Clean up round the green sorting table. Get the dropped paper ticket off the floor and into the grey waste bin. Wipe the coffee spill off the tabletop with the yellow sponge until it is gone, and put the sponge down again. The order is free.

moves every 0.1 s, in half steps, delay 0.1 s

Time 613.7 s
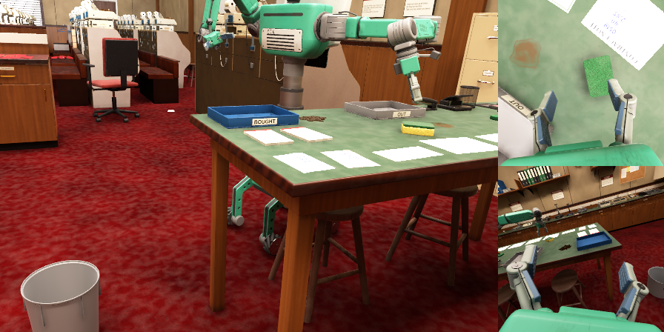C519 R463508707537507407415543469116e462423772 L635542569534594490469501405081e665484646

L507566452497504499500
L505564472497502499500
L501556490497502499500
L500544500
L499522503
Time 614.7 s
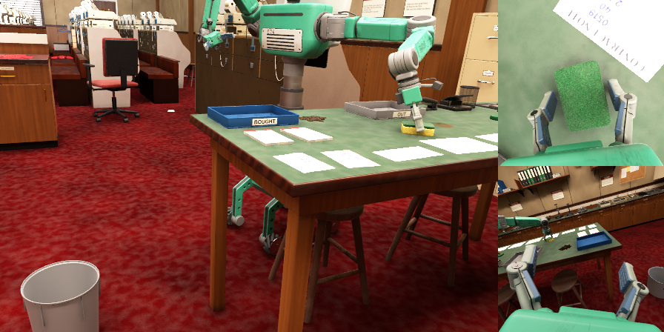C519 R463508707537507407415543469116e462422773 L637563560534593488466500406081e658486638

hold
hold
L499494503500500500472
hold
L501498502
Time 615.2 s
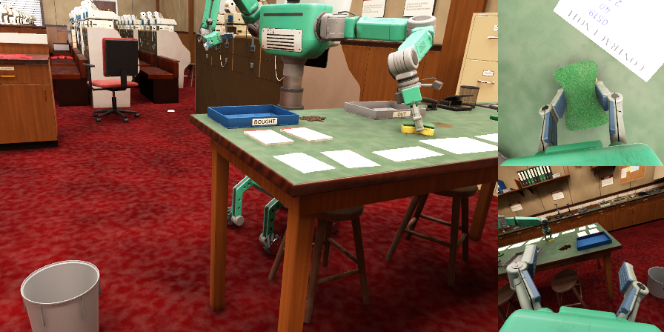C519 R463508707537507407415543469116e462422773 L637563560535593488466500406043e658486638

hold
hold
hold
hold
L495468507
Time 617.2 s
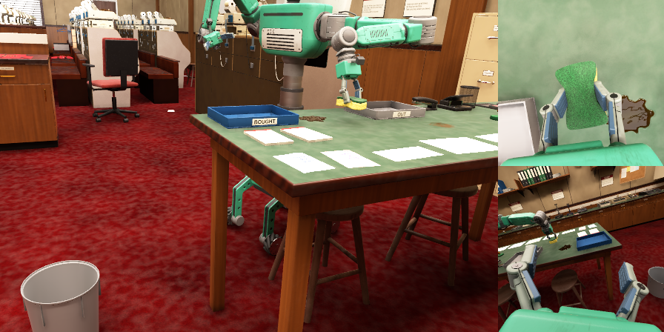C519 R463508707537507407415543469116e462422772 L586549593516593467410499457040e658486638

L439504542503534501500
L453514534503530501500
L460534527501518502500
L466552524
L478556517
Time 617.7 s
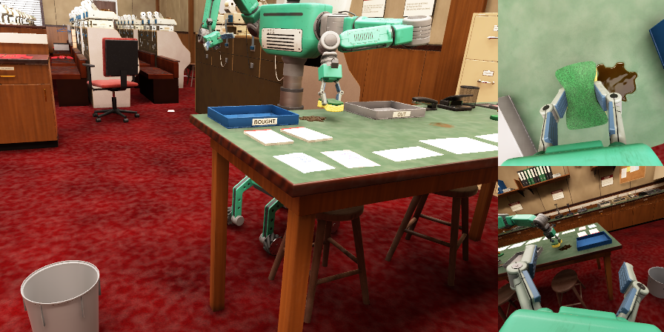C519 R463508707537507407415543469116e462422772 L572553602507593465402500480040e651487632

L490546510
L499524505
L500506504
hold
hold
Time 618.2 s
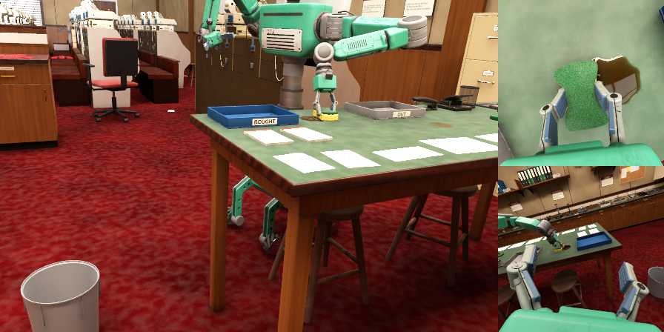C519 R463508707537507407415543469116e462422772 L569563604507593465402499480040e646488628

hold
hold
L494498501
L474498503
L455498505
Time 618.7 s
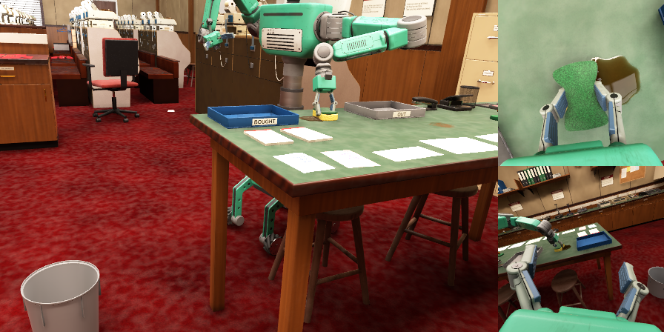C519 R463508707537507407415543469116e462422772 L568563604507593465402499480040e646488628

L446498503
L445498504
L443498505
L445498501498500501500
L448498490
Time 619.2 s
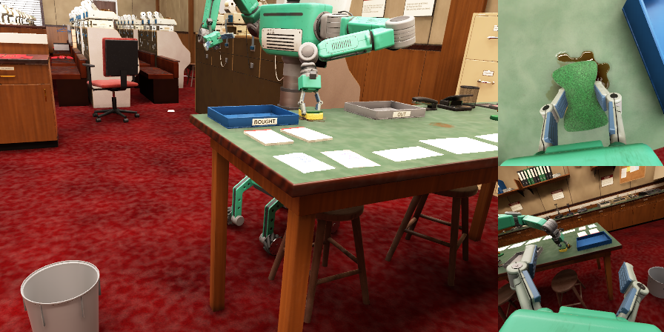C519 R463508707537507407415543469116e462422772 L554563605507593465402500480040e632489621

L458498478
L474498462
L495498455
L520498459
L539500468
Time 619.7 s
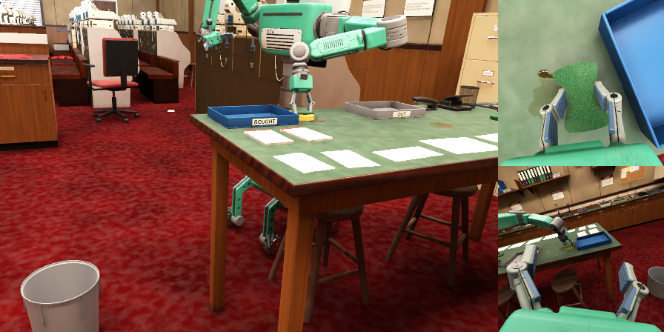C519 R463508707537507407415543469116e462422772 L547564597507593465402500480040e624489617

L552500482500500500500
L560500491
L561500497
L561500497
L556500498
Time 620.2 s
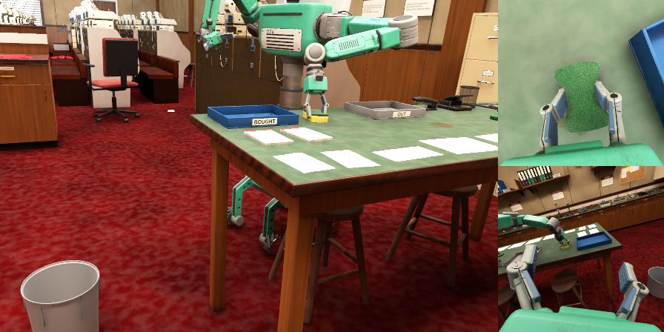C519 R463508707537507407415543469116e462422772 L560564593506593464402499480040e636488622

L547500501
L529500502
hold
hold
L507468500
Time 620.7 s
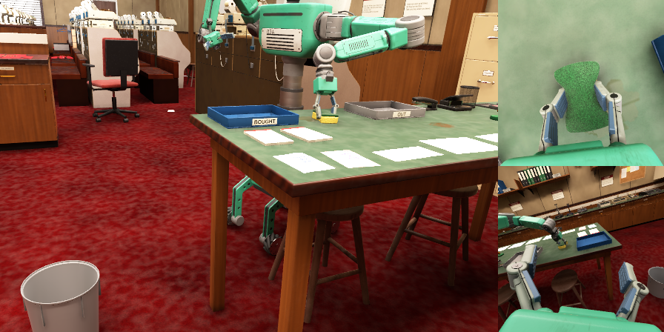C519 R463508707537507407415543469116e462422772 L567564593506593464402499480040e643488627

L519440496
L536430486500494500500
L550436478500488500500
L556456477499478498500
L560480475501468497500
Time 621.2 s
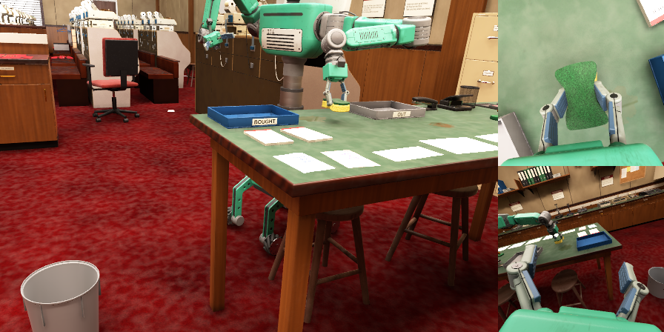C519 R463508707537507408415543469116e462422772 L576550589508593465403499474040e651487632

L570492469500462500500
L581496465500462500500
L586496465499464498500
L586496465499464498500
L583496464499462498500
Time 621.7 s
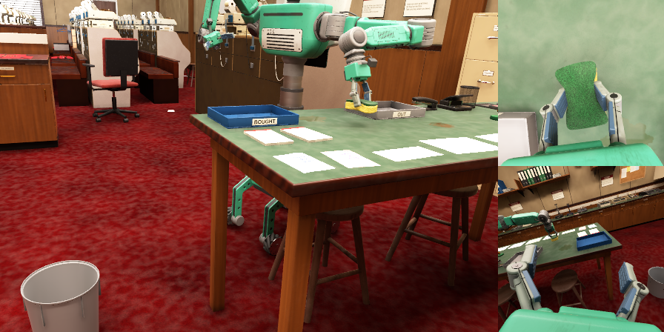C519 R463508707537507407415543469116e462422772 L596549579520593471418500443040e657488637

L583496464499462498500
L584494466499462498500e508494507
L584494466500462500500
L581496465499464498500
L578498467499464498500
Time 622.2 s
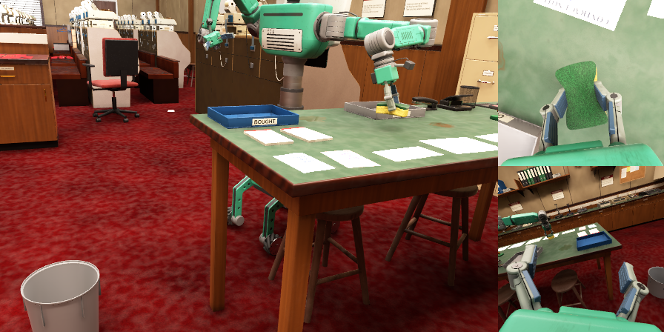C519 R463508707537507407415543469116e462422772 L619549568530593481444501417040e660488641

L564502475499466498500
L547510482499470498500
L541530483499482498500
L539548484
L527552491
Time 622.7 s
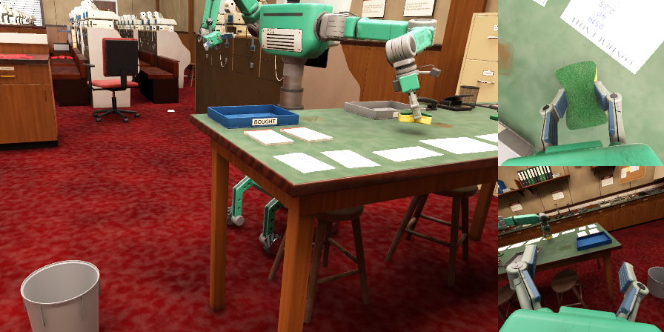C519 R463508707537507407415543469116e462422772 L634553561535593489466501406040e659488639

L512546498
L503524501
hold
hold
hold
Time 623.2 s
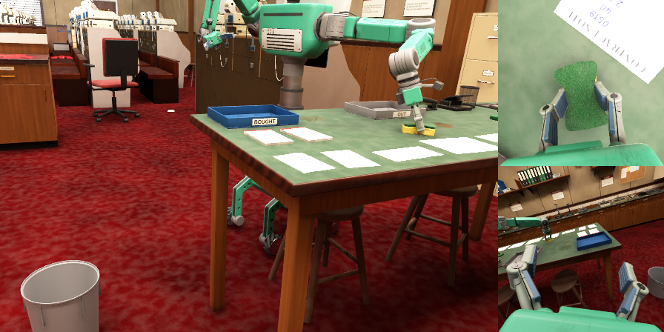C519 R463508707537507407415543469116e462422772 L637563560535593489466501406040e658489638

L501498502500500500540
L501498502500500500540
L501498502500500500540
L502498503500500500540
L500496504500500500524
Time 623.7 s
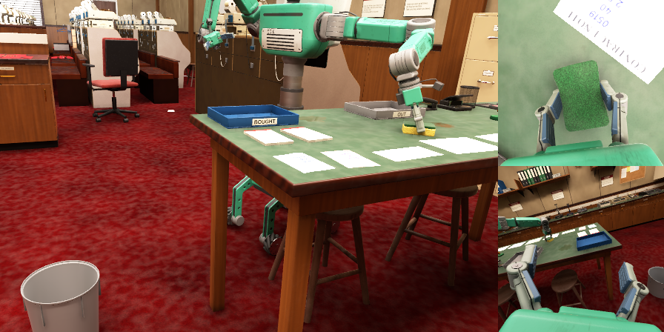C519 R463508707537507407415543469116e462422772 L637563559535593489466501406058e657489638

hold
L499490503
L499468503
L499442505
L496420516
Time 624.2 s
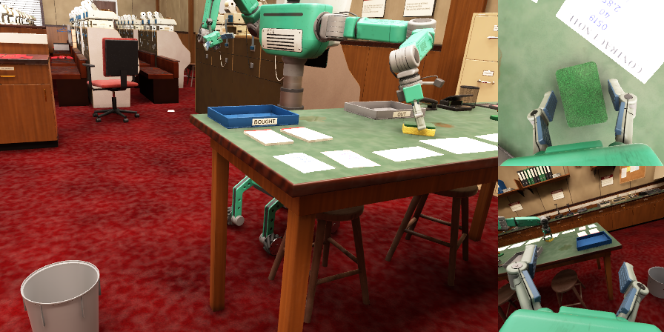C519 R463508707537507407415543469116e462422772 L638559560535593489466501406082e658489638

L493410532e520490519
L485418555e525494527
L480434574500500500500e528502532
L476444583e530502536
L476452583
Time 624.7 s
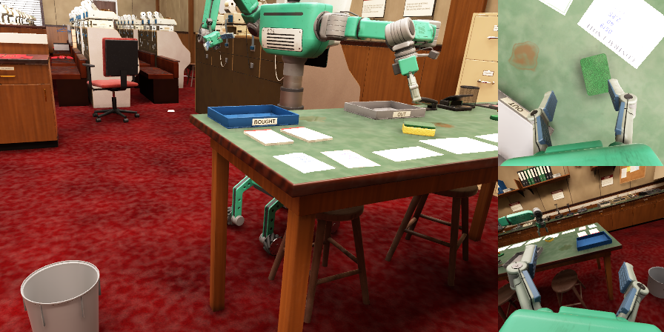C519 R463507707537507408415543469116e462422772 L634539572535593488466500406082e665488646

L481464571
L484472553
L491486528
L497494511
hold
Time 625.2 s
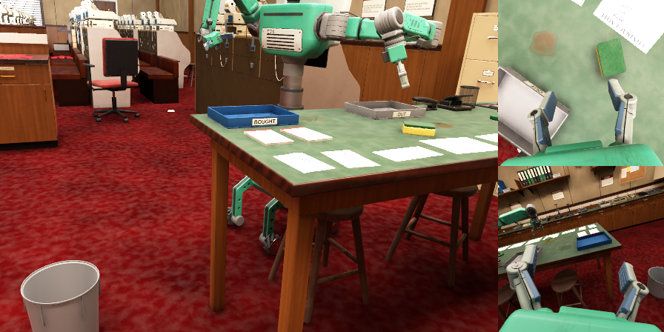C519 R463508707537507407415543469116e462422772 L630532586535593488466500406082e670489653

hold
hold
hold
hold
hold
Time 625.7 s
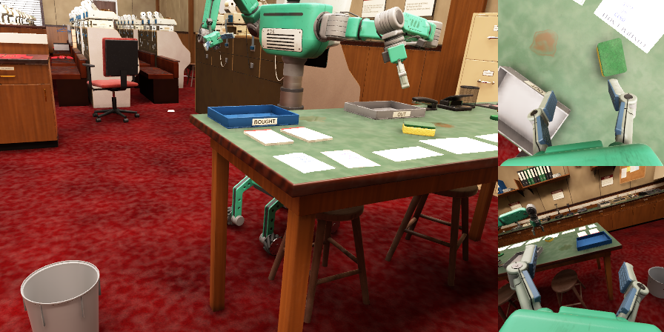C519 R463508707537507407415543469116e462422772 L630532586535593488466501406082e670489653

hold
hold
hold
hold
hold
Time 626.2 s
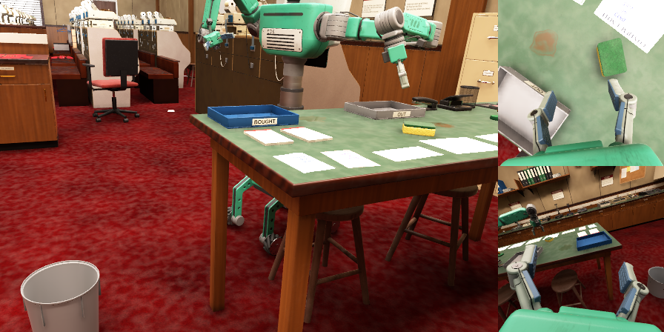C519 R463508707537507407415543469116e462422772 L630532586535593488466501406082e670489653

hold
hold
hold
hold
hold
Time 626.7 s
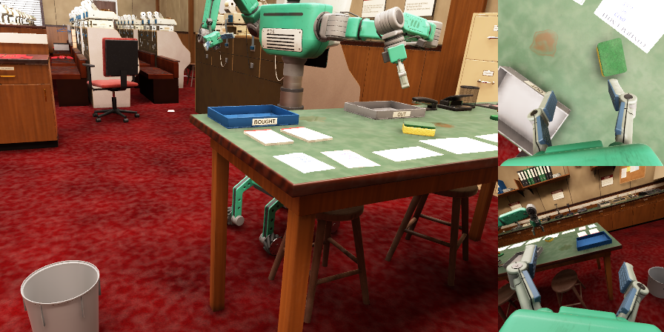C519 R463508707537507407415543469116e462422772 L630532586535593488466501406082e670489653

done
